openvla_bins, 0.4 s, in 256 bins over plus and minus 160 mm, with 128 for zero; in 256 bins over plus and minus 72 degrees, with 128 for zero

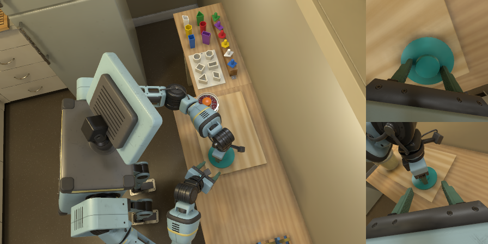R 118 204 1316, 52 -31 80, 79 54 -30, 68. L 184 152 1466, 8 40 91, -50 81 -31, 68. Base. Camera 1456, -8 -40 -91

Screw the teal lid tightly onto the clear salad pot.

128 128 128 128 128 128 158 128 128 128 128 128 128 158 128 128 128
